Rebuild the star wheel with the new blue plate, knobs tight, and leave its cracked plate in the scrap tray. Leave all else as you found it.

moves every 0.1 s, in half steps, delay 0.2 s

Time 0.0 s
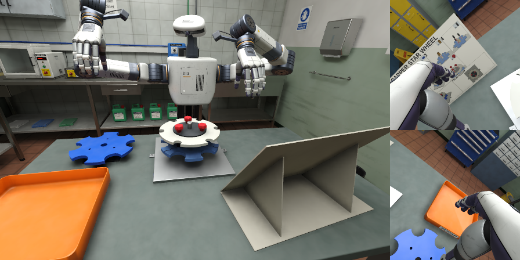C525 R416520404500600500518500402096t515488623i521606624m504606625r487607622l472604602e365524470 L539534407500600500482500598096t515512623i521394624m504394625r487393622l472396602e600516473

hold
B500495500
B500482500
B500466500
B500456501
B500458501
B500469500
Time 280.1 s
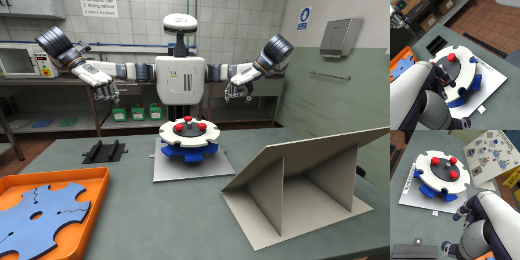C525 R417548405503598517599500483026t515519624i515576626m506543574r490540566l478539560e350526463 L545549424499599512600500504039t515491624i515416625m507457574r490460566l479460559e600523487

L580500530506446501500e539512584
L563500523506456501500e527508569
L550500518504464501500
L527500511502480500500
L512500504
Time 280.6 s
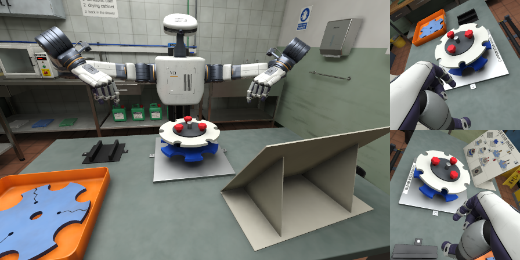C525 R417548405503599517599500483026t515519624i515576626m506543574r490540566l478539560e350527463 L563549431492598515588500548039t515491624i515416625m507457574r490460566l479460559e610526507

L500500498500500500500
L500500498
hold
hold
hold
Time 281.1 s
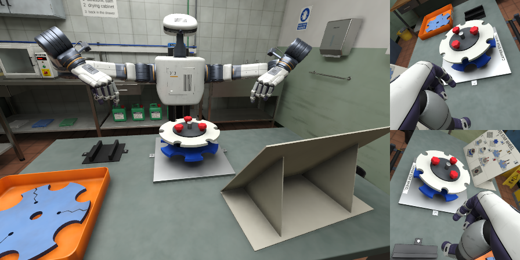C525 R417548405503598517599500483026t515519624i515576626m506543574r490540566l478539560e350526463 L565549432491598515586500551039t515491624i515416625m507457574r490460566l479460559e610527509

hold
hold
hold
hold
hold
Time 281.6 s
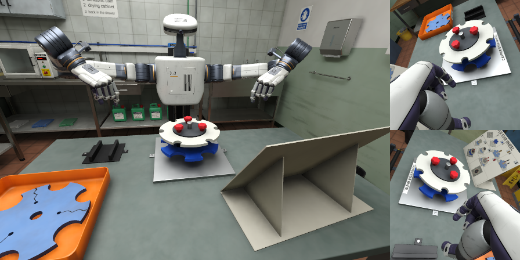C525 R417548405503599517599500483026t515519624i515576626m506543574r490540566l478539560e350526463 L565549432491598515586500550039t515491624i515416625m507457574r490460566l479460559e610527509

hold
hold
hold
hold
hold
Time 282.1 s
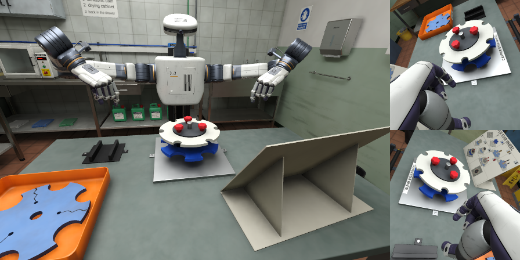C525 R417548405503599517599500483026t515519624i515576626m506543574r490540566l478539560e350526463 L565549432491598515586500550039t515491624i515416625m507457574r490460566l479460559e610527509

done
